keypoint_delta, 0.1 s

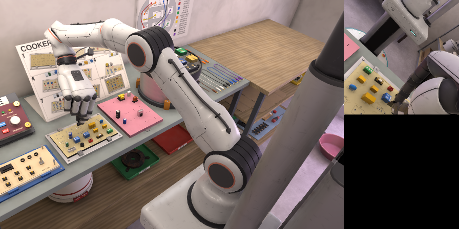R -233 704 768, -9 98 -19, 69 -7 -72, 0, tips 22 57 176, 23 77 178, 9 64 89, -14 61 79, -31 59 72. Base. Camera 780, 9 64 77, 99 -15 0

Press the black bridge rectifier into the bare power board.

R502515500496500502494500500t503516494i503485494m500500500r500500500l501500501
